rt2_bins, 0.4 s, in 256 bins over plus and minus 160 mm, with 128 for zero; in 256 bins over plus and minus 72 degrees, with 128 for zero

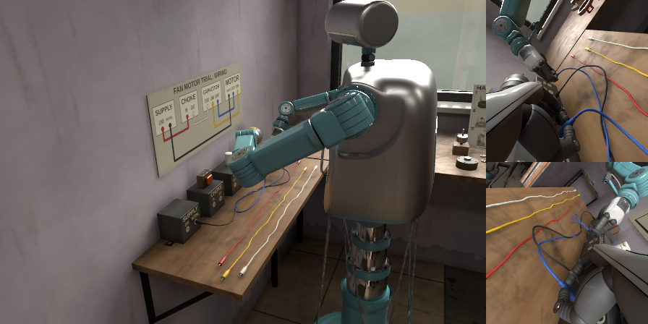R 462 -285 49, 21 3 -98, 2 100 3, 1, tips 18 35 106, 19 56 108, 7 45 63. L 459 -89 66, 21 -6 -98, -3 100 -7, 1, tips 18 -35 106, 19 -57 108, 7 -45 63. Base. Camera -126 1177 699, 41 -83 -38, -90 -43 -5

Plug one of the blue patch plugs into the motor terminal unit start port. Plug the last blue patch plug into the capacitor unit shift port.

0 135 131 117 130 128 136 255 128 127 129 128 129 128 128 128 128 136 105 106 127 129 119 255 129 125 126 129 130 126 128 128 128 128 128 128
